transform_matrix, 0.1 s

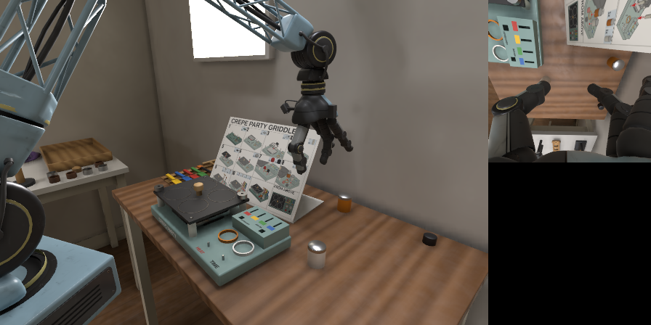R 629 -372 222, -1 -5 -100, 88 -47 2, 70, tips 0 -48 176, 30 125 156, 0 45 178, -30 125 157. Base. Camera -105 -478 484, 87 36 -34, 38 -93 -3
matrix: 0.473 0.881 -0.009 0.629 0.880 -0.472 -0.055 -0.372 -0.053 0.018 -0.998 0.222; gripper: 0.070; thumb: 0.000 -0.048 0.176; index: 0.030 0.125 0.156; middle: 0.000 0.045 0.178; ring: -0.030 0.125 0.157
base: 0.000 0.000 0.000

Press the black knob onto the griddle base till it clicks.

matrix: 0.229 0.973 0.010 0.637 0.972 -0.228 -0.063 -0.423 -0.059 0.024 -0.998 0.222; ring: -0.030 0.125 0.156
